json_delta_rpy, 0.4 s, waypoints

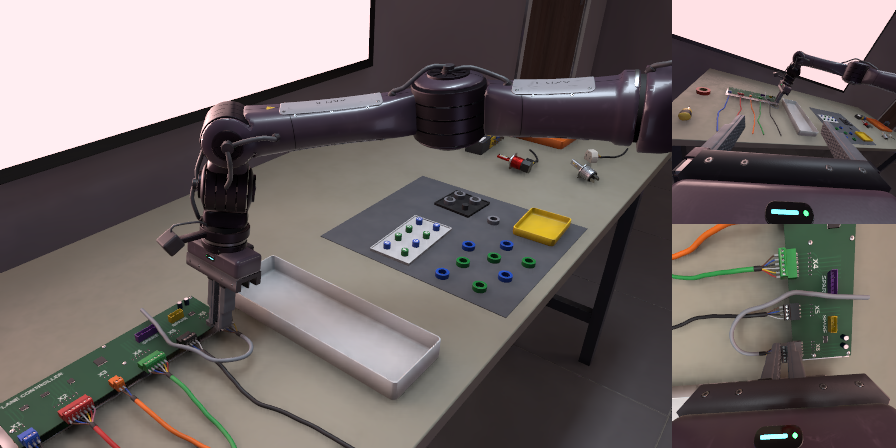R 633 -451 43, 14 9 -99, 56 -83 1, 9. L 478 91 246, 28 -95 -12, -92 -30 26, 110. Camera 653 251 589, -24 -84 -49, -96 27 1

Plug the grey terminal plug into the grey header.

{"right": {"position": {"x": 1.9, "y": -2.2, "z": -0.2}, "rotation": {"roll": -0.1, "pitch": 0.0, "yaw": 0.0}, "grip": 0.00}, "left": {"position": {"x": -0.2, "y": 0.2, "z": 0.0}, "rotation": {"roll": 0.0, "pitch": -0.1, "yaw": 0.0}}}
